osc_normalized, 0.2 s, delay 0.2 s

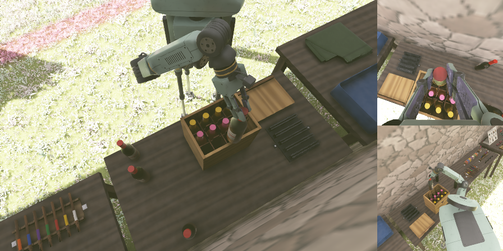R 650 196 1270, 36 43 -83, 77 -64 0, 29. Base. Camera 960 98 1860, -38 -10 -92, -12 99 -6

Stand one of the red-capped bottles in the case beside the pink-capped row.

[-0.061, 0.009, -0.091, 0.000, 0.000, 0.000, 1.00, 0.000, 0.000, 0.000]
